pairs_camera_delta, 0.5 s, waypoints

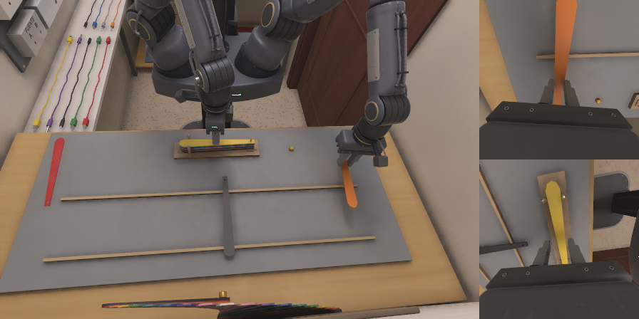R -69 -73 780, -7 52 85, -1 -85 52, 35. L 309 7 775, -7 52 85, -100 -7 -4, 19. Base. Camera 1552, 7 -52 -85

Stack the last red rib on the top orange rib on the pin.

R: position x=-152 y=+25 z=-29 rotation rx=-2.1 ry=+13.6 rz=+22.5 | L: position x=-132 y=-33 z=-1 rotation rx=-2.1 ry=+16.3 rz=+26.4 grip=-6 | base forward=+0 left=+0 turn_left=+0.0
